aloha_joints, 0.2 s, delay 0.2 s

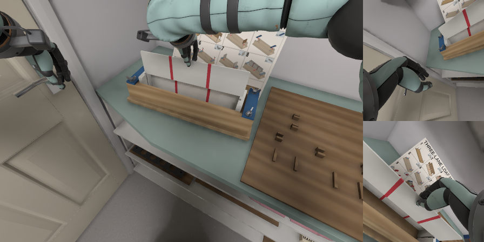R joints 124 29 -100 73 107 -99 125, 625 -22 205, 11 -11 -99, 89 -42 15, 0, tips 13 34 104, 18 43 106, 2 44 105. L joints 89 88 -48 126 116 -111 105, 464 263 252, 0 0 -100, -99 -17 0, 13, tips 13 -27 104, 17 -52 106, 4 -52 106. Torso joints 210. Base. Head 0 40. Camera 164 2 468, 65 0 -76, 0 -100 0
[1.546, 1.530, -0.832, 2.195, 2.021, -1.930, 1.839, 0.16, 0.013, -0.027, 0.104, 0.017, -0.052, 0.106, 0.004, -0.052, 0.106, 2.170, 0.502, -1.748, 1.281, 1.859, -1.721, 2.190, 0.00, 0.013, 0.034, 0.104, 0.018, 0.043, 0.106, 0.002, 0.044, 0.105, 0.210, 0.000, 0.000, 0.000, 0.000, 0.699]

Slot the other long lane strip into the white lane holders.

[1.546, 1.530, -0.832, 2.195, 2.021, -1.930, 1.839, 0.17, 0.013, -0.026, 0.104, 0.017, -0.052, 0.106, 0.004, -0.052, 0.106, 2.153, 0.496, -1.755, 1.289, 1.840, -1.708, 2.205, 0.00, 0.019, 0.069, 0.082, 0.015, 0.017, 0.091, 0.004, 0.031, 0.098, 0.210, 0.000, 0.000, 0.000, -0.001, 0.699]
